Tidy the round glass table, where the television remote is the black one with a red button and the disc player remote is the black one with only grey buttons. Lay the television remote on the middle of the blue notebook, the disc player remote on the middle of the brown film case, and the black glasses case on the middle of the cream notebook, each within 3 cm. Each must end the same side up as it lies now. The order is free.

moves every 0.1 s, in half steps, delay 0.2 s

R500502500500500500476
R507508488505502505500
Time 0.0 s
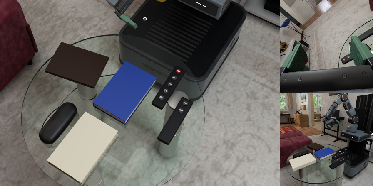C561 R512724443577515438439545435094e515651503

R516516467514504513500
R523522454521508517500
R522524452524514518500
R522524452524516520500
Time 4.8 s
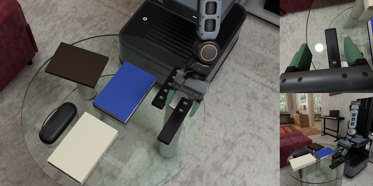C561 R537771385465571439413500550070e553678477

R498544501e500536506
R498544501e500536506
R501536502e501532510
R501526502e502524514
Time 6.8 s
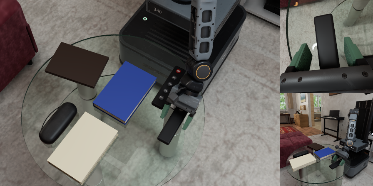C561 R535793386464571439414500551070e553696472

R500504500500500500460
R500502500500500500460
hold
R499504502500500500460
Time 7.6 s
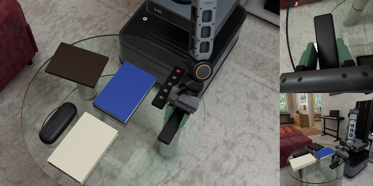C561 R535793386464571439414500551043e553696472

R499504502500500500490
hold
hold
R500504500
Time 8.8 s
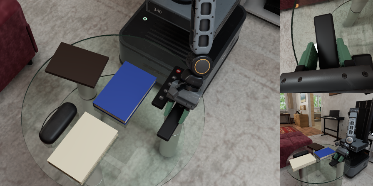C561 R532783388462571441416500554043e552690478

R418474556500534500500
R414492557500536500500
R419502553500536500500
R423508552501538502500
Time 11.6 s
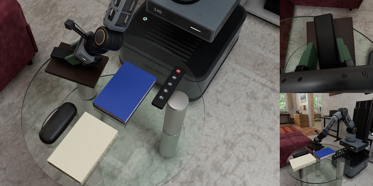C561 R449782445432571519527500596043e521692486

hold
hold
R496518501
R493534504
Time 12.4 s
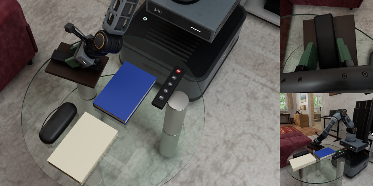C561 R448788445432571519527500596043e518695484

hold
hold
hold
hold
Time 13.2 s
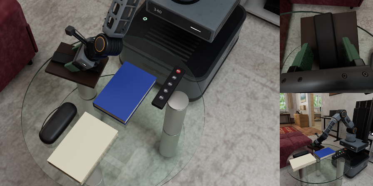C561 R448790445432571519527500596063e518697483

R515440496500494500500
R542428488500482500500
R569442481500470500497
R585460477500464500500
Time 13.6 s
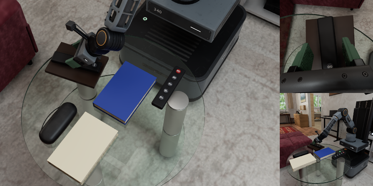C561 R453780444431571514521500598063e523690488

R587480476501464498500
R585494477501464498500
R582500475500462500500
R579502476500462500500
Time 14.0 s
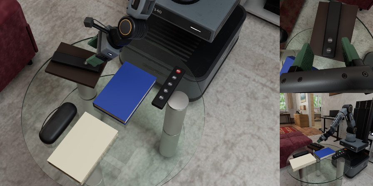C561 R471773439430571496494500600060e535681496

R579502478499462498500
R577502479499462498500
R575502479499462498500
R577502479501462498500
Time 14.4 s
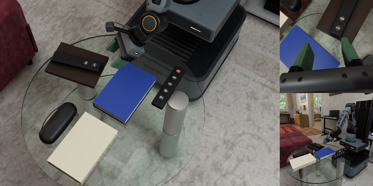C561 R488773434434572476466500594060e541678501

R579502478502462499500
R579504478500462500500
R582504480499462498500
R585506477499464498500
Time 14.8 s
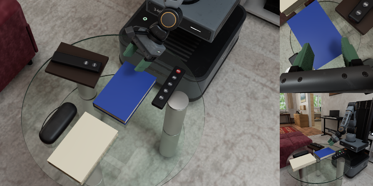C561 R506773429444572459440499580060e546676505

R588510474500464500500
R588524467502464499500
R581536463501466498500
R551546467499476498500
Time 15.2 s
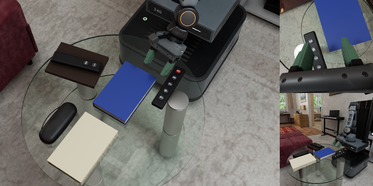C561 R525774424458573446421499561060e550675505

R516546477499486498500
R501532487
R499514496
hold
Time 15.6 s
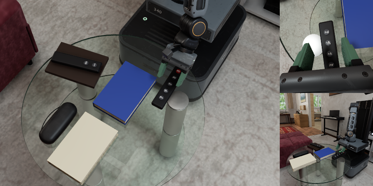C561 R532782418466573441414500550060e551679497

R498504501
hold
hold
R496506501
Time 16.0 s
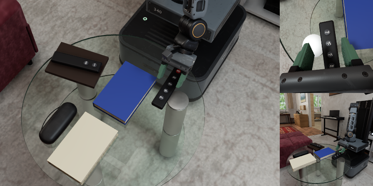C561 R532782418466573441414500551060e551679497

hold
hold
hold
R498522501
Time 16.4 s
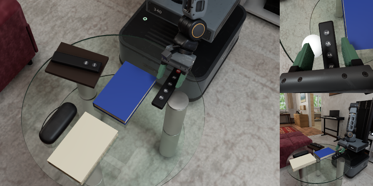C561 R531782418466573441414500551060e551679497

R498542501
R498548501
R500544500
R498534501
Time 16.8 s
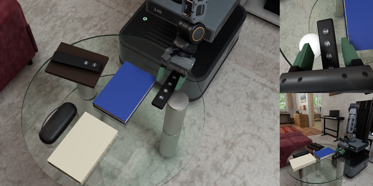C561 R531789418466573441414500551060e550681491

R498526501
R498516501
hold
hold
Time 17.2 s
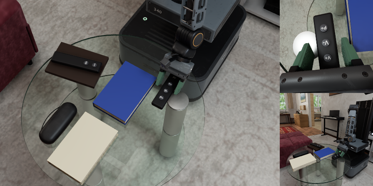C561 R531794418466573441414500551060e550684487

hold
R501504502501500502460
R500504500501500502460
R500504500500498500460
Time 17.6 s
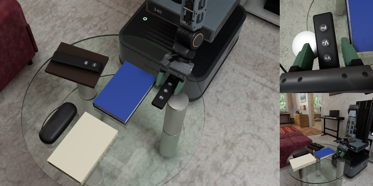C561 R531794418465573441414500551060e550684487

hold
R499502502500500500460
R498502501500500500460
R500502500500500500490
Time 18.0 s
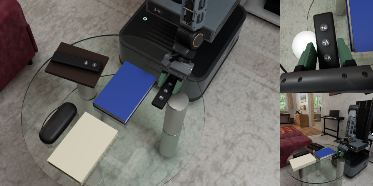C561 R531794418466573441413500550044e550684487

R500504500500500500490
R500504500500500500490
hold
hold
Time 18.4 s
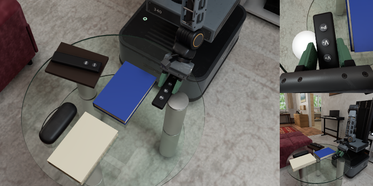C561 R531794418466573441413500550043e550684487

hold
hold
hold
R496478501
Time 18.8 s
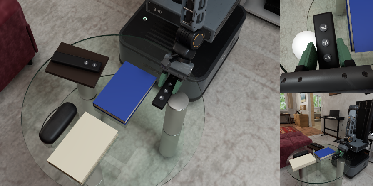C561 R531794418466573441413500550043e550684487

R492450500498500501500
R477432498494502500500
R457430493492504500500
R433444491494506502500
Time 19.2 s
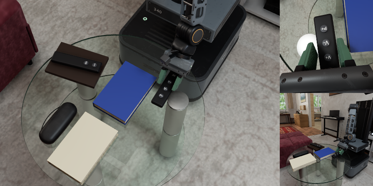C561 R529784418466572440414501550044e550680495

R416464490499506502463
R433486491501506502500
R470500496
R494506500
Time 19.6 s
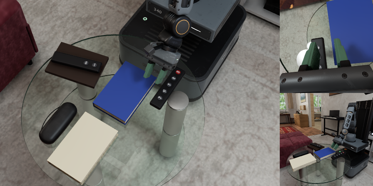C561 R515775416463570440416501554033e546678500

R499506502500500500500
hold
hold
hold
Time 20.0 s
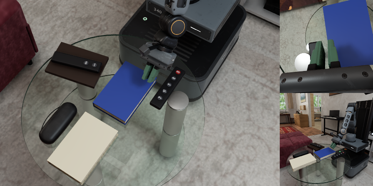C561 R514775415462571440416501554001e545678500

R516508506500498500540
R534510509502498499540
R551514513504496499540
R562520516504494499540
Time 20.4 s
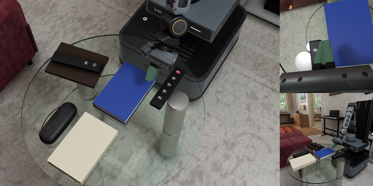C561 R517775416463571440416501554000e546677500

R560526515504496499540
R550530507504496499540
R530530502502498499540
R512526497500498500538
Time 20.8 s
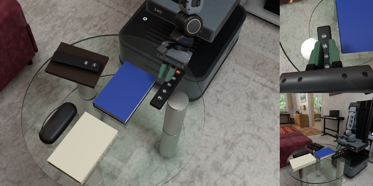C561 R530779419465573441414500551024e550678500

R501518498
hold
R500504500
hold
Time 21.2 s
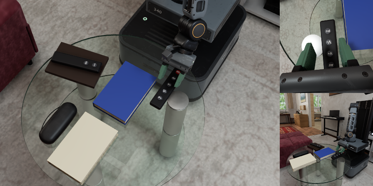C561 R531783418466573441413500550060e551679497

R498506501
R500522506500504500500
R501538510500506500500
R502544508500504500500
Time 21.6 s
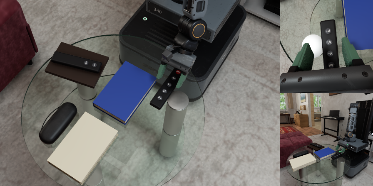C561 R531784419465573441414500551062e551679496

R499542504500504500500
R498536501
R500526500
R500516500
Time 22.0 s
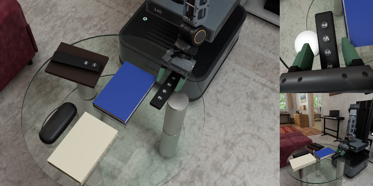C561 R532792420463573442416500554062e551683489

hold
hold
hold
R499504502500500500460
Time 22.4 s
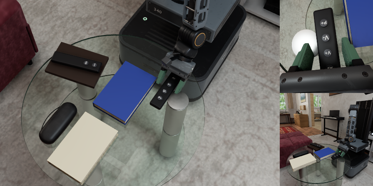C561 R532794419463573442416500554062e551684487

R499504502500500500460
R498504501500500500460
hold
R500502500500500500460
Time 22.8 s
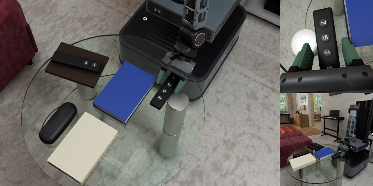C561 R532794420463573442416500554060e551684487

R500502500500500500460
R500504500500500500460
R500504500500500500490
R500504500500500500490
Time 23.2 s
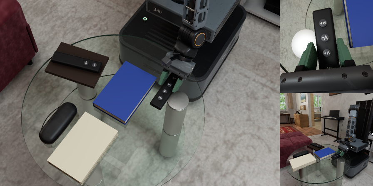C561 R532794420463573442416500554043e551684487

R498504501500500500490
hold
hold
hold
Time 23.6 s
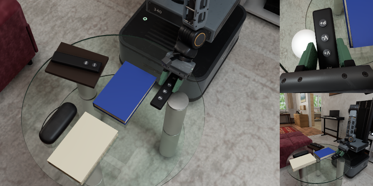C561 R532794420463573442416500554043e551684487

hold
hold
R498478501
R494452500
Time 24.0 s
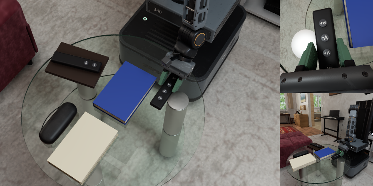C561 R532794420463573442416500554043e551684487

R479432498494500500500
R459428495490502501500
R436442493
R418462489498504501500
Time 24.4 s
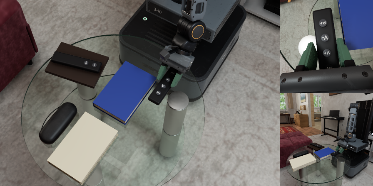C561 R527780419463571440416502554043e550678498

R408486488502506499500
R406500489504506501500
R408510490504506501500
R419514491504504501500
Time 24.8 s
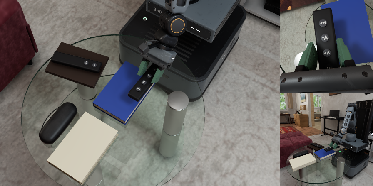C561 R508775416461572442418501557043e543678500

R443522495502504499500
R466524499
R484518500
hold
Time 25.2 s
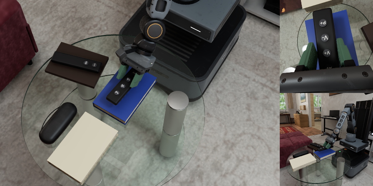C561 R495778414460573445419501559043e538681495

hold
R501506504
R501510504
R501522504
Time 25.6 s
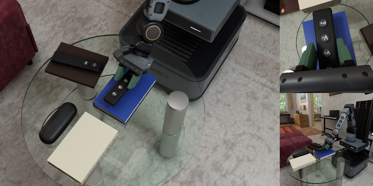C561 R495778414460573445419500559043e537681494

R501536504
R501538504
R499532504
R499526502
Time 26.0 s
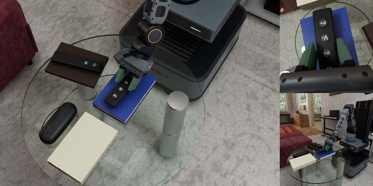C561 R495784414460573445419500559043e536683491

R499522502500500500520
hold
R499508502
hold
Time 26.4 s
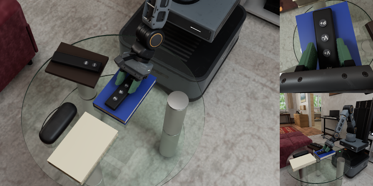C561 R495787414460573444419500559043e535685489

hold
R500506500500500500500
hold
hold
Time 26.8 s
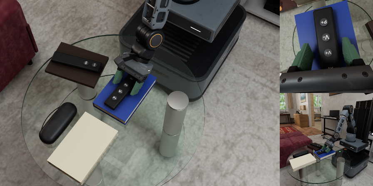C561 R495787415460573445419500559063e535685489

hold
R496480501
R489454499
R469436486492500500500
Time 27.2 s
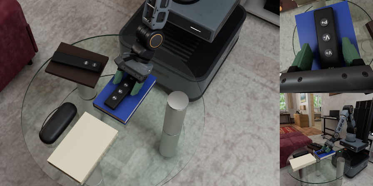C561 R495787414460573445419500559063e535685489

R447436473488498501515
R428450464488498501500
R417472461491498498500
R410490459495498497500
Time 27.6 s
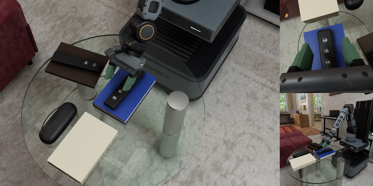C561 R485772409460569440419504558063e534682494

R408498459498496499500
R407502457
R407504457501496502500
R409508457503496503500
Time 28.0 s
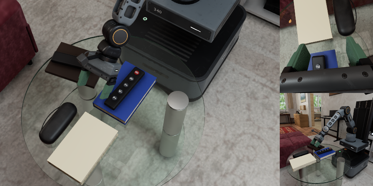C561 R465769398462568437418506556078e524690488

R409512455504498505500
R419524454502498506500
R430536455502498506500
R453542465504498505500
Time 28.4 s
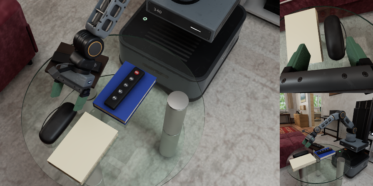C561 R448771390462569438416503555078e515700482

R475540478
R490526488
hold
hold
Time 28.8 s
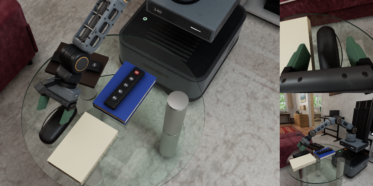C561 R439779383461569439416500554078e508715475

hold
hold
hold
R500502500
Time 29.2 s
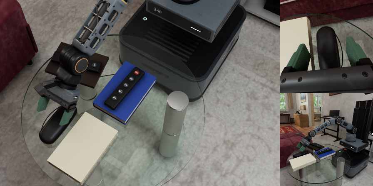C561 R439779383461569439416500554078e508715475

R502500499
hold
hold
hold
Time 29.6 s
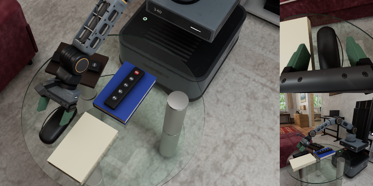C561 R439778383461569439416500554078e508715475

R498524499
R497546497
R498554499
R500548500
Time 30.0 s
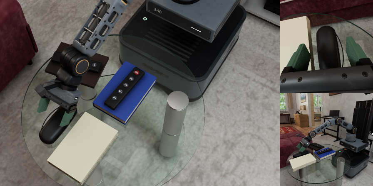C561 R439782382461569439416500554078e508716474

R500540500
R500530500
R500516500
hold
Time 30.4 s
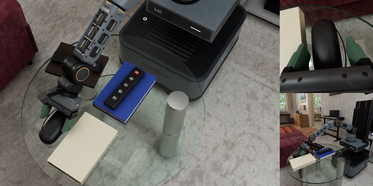C561 R439791382461569439416500554078e506722472

hold
hold
R500502500500500500460
R500502500500500500460
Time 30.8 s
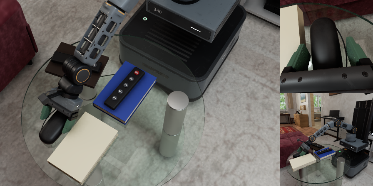C561 R439792382461569439416500554078e506722472

R500502500500500500460
R500502500500500500460
R498502501500500500490
R498502501500500500490
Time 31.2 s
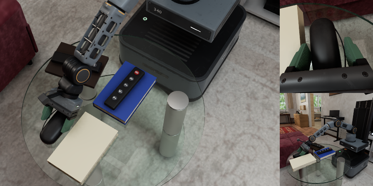C561 R439792382461569439416500554069e506722472

R501502502500500500490
R501502502500500500490
hold
hold
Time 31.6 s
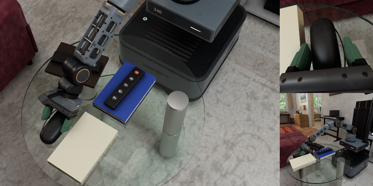C561 R439792382461569439416500554068e506722472

hold
hold
R502474499
R505446495500498500500
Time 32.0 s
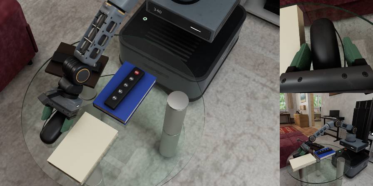C561 R439792382461569439416500554068e506722472

R519424485500492500500
R533424470500486500500
R553442450500482500500
R566470438500480500500
